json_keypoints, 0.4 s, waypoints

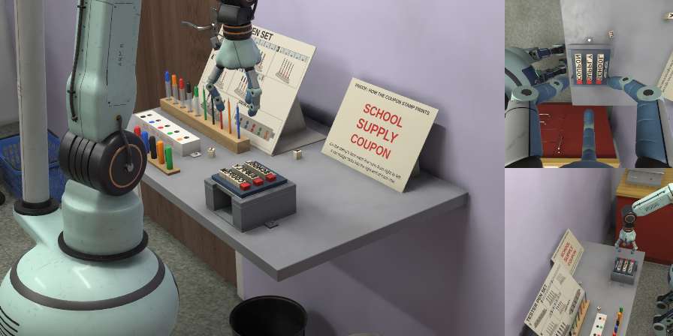R 351 112 255, -1 0 -100, 86 -50 0, 67, tips 0 -41 146, 36 21 147, -36 21 147. Base. Camera -531 -1244 868, 50 75 -43, 82 -57 -4
{"arm": {"points": [352.1, 112.3, 374.6, 313.7, 134.3, 254.8, 389.1, 90.4, 254.4], "thumb": [0.0, -41.4, 146.4], "index": [36.1, 20.8, 146.7], "middle": [-36.1, 21.1, 146.9]}, "base": [0.0, 0.0, 0.000]}

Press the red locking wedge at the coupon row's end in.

{"done": true}
